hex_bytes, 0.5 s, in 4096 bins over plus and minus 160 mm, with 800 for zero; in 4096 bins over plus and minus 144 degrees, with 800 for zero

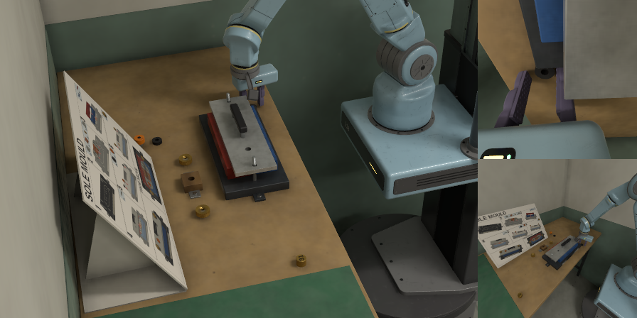R -31 1086 1607, -1 100 0, -92 -1 -39, 33. Base. Camera 1106, -3 62 79, 100 4 0

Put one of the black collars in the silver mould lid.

8017CD83B8008008008B3800800800
